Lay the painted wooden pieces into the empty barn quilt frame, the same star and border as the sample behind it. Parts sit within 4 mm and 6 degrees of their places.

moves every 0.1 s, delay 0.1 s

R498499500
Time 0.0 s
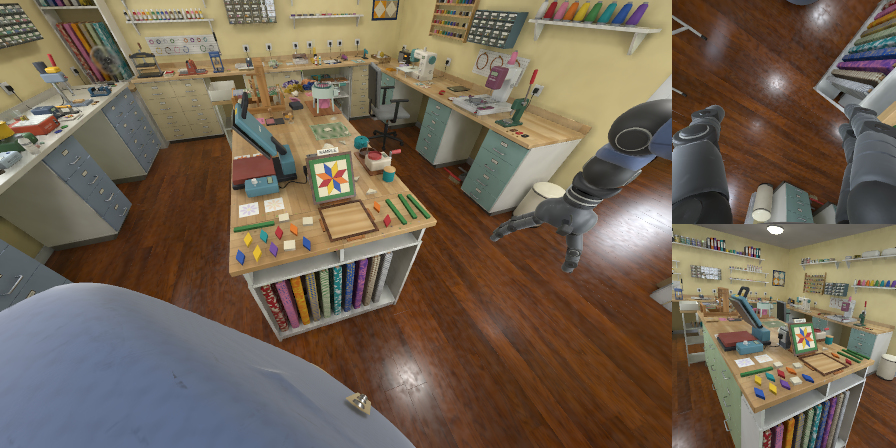C546 R643631351500600500426500567152t500408677i515590678m485590678e667512251 E542546

hold
hold
R499498500
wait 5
R498499499t500501500i500499500m500499500
R498498495t500509500i500491500m500491500
R497496489t500512500i500488500m500488500
R497494479t500511500i500489500m500489500
R496493468t500509499i500490499m500490499
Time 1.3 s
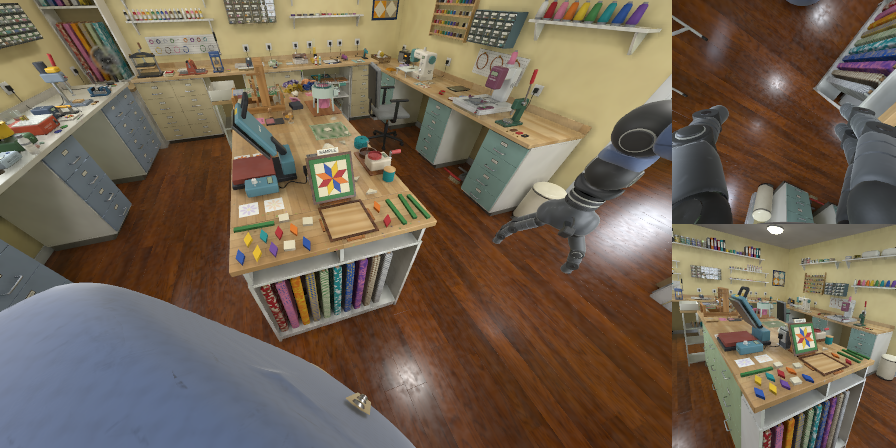C546 R642630349500600500426500567143t500416677i515582679m485582679e668511248 E542546

R495491457t500507500i500489500m500489500
R495489449t500506500i500489500m500489500e508484459
R495489447t500506500i500489500m500489500e504475457
R493489448t500507500i500489500m500489500e505484456
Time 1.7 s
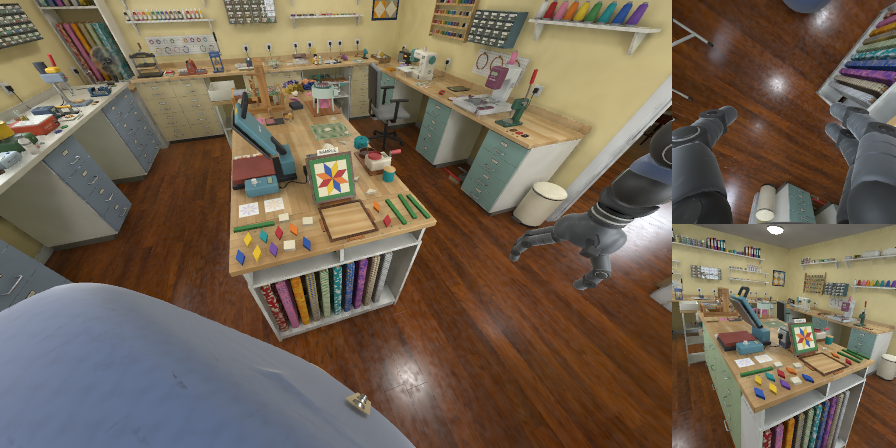C546 R641628334500600501426500567123t500425677i515571678m485571678e672507233 E542546

R493489447t500507500i500489500m500489500e508495452
R495489443t500508500i500489500m500489500e508499448
R495488441t500508500i500488500m500488500e506500446
R494488440t500509500i500488497m500488497e504502444
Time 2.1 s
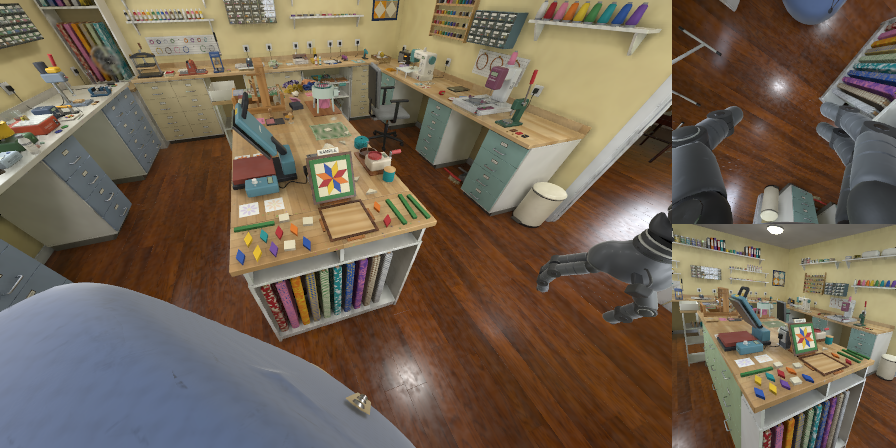C546 R639623307500600501426499567099t500434677i515556678m485556678e675502211 E542546

R494489442t500509499i500488491m500488491e503505443
R494489445t500509500i500488486m500488486e500505445
R495490452t500509500i500488485m500488485
R495492462t500512494i500489490m500489490
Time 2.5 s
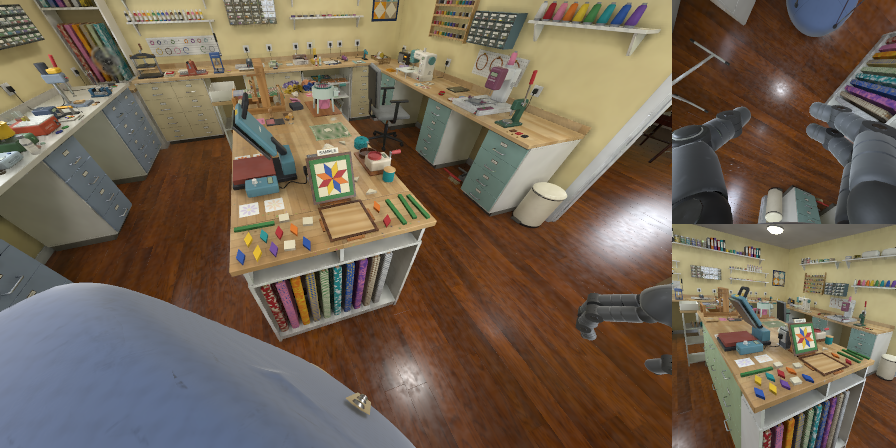C546 R637618282500600501426499567072t500445677i515540670m485540670e676503185 E542546

R496494473t500512489i500490495m500490495
R497496484t500512485i500492498m500492498
R498497492t500511487
Rt500510492i500497500m500497500
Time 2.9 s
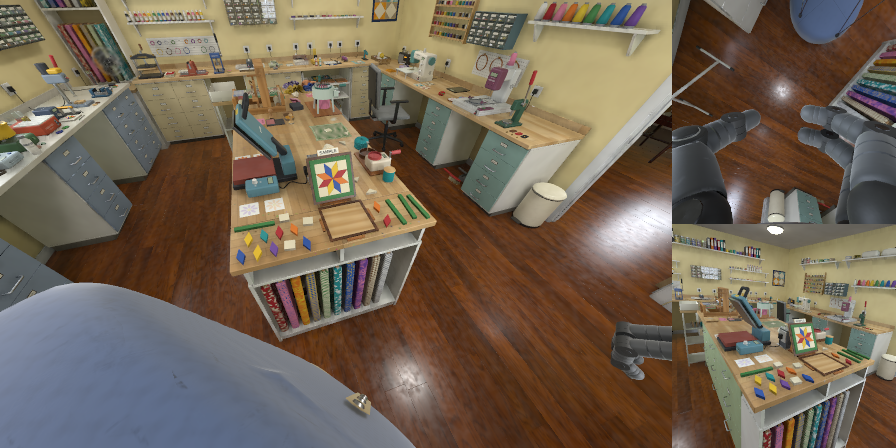C546 R635616270500600501426499567045t500460667i515528660m485528660e675506173 E542546

Rt500508496
Rt500506499
Rt500505500
hold
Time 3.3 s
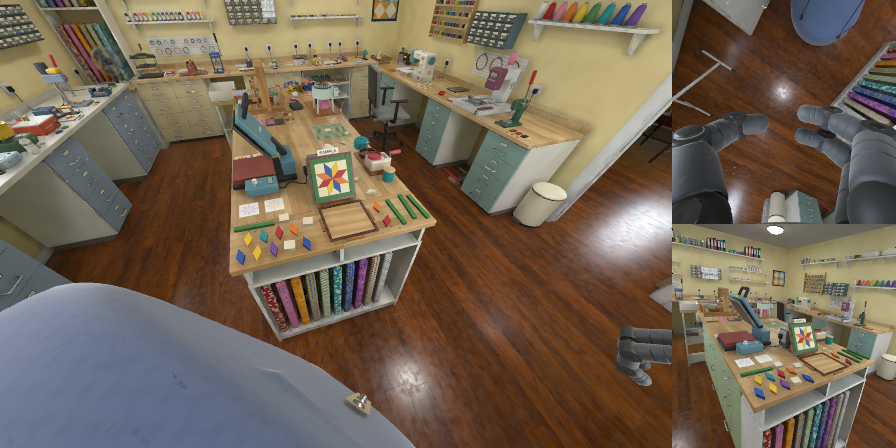C546 R635616269500600500426500567032t500470658i515525660m485525660e675506172 E542546

hold
R497497500
hold
hold
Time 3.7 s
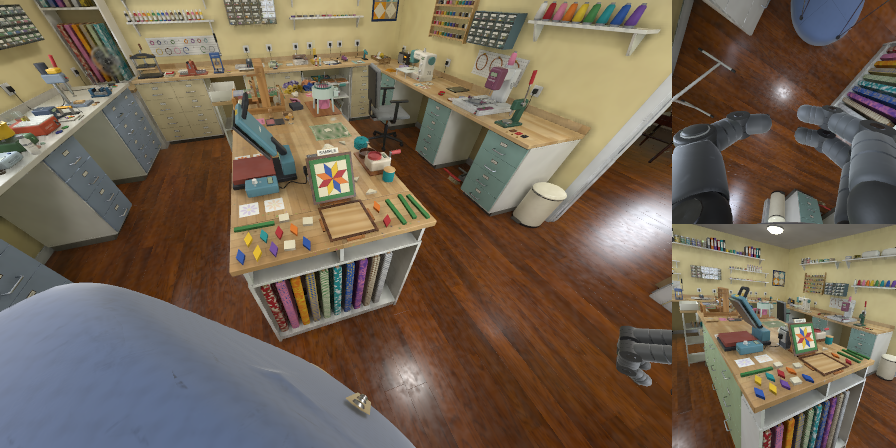C546 R635616269500600500426500567028t500474659i515525660m485525660e675505172 E542546

hold
B501500503
B505499509
B510497518
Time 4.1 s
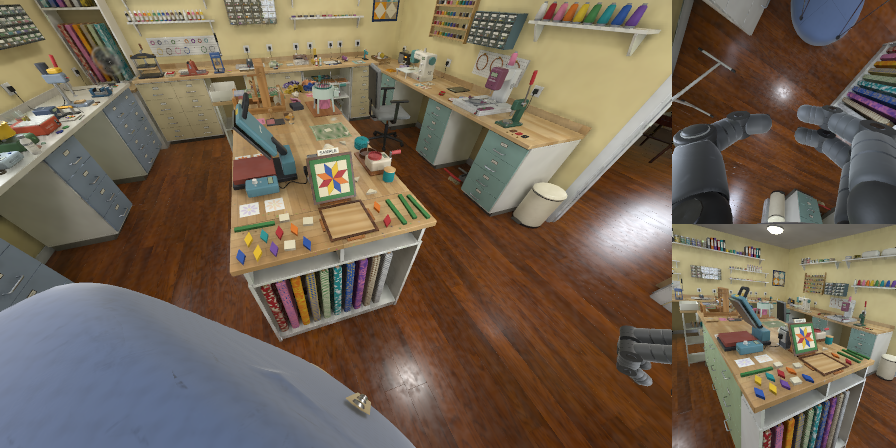C546 R635615269500600500426500567028t500474659i515525660m485525660e675505172 E542546

B514496528
B518495536
B523494544
B527494553
